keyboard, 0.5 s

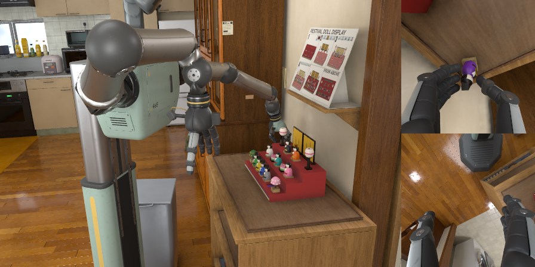R -14 358 902, 0 100 0, 36 0 93, 126, tips 0 -75 145, 23 74 147, 0 74 147, -23 74 147. L 417 653 1832, 25 96 14, -80 12 59, 30, tips 0 25 145, 23 -22 147, 0 -23 146, -23 -23 146. Base. Camera 727, -1 30 95, 100 4 0

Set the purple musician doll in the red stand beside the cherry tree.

L> f3 x17 thumb 0 -7 0 index 0 8 0 middle 0 7 0 ring 0 8 0
